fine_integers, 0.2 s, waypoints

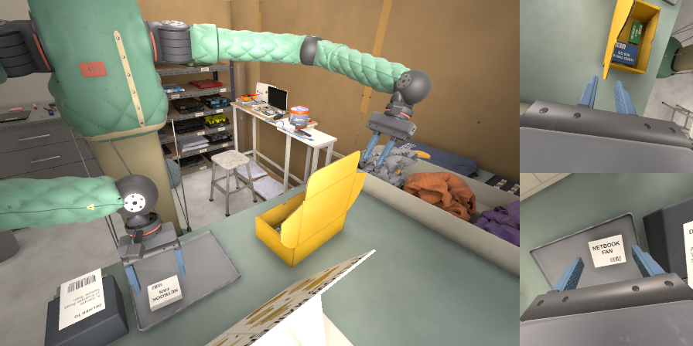R 675 -67 65, 24 -2 -97, -10 -99 -1, 87. L 762 543 240, 1 -46 -89, -99 -11 5, 30. Base. Camera 1095 -71 560, -71 47 -51, 55 83 0
67549,-6669,6482,31088,-1625,3809,8702,76225,54324,23993,20659,-18264,4475,3049,0,0,0

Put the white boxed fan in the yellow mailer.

67504,-6686,6000,31043,-1667,3778,8702,76227,54323,24001,20661,-18263,4466,3049,-1,-1,-3
